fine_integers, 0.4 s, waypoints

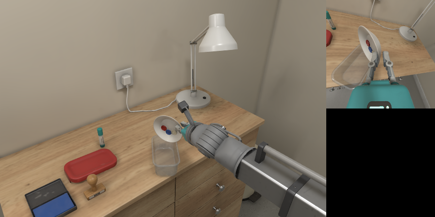R 633 -623 1047, 46 -81 -37, -75 -58 32, 10. Camera 601 68 1549, 11 -84 -53, -99 -13 -1
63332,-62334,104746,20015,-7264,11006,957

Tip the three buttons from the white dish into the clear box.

64250,-60914,105339,19579,-5508,9163,0
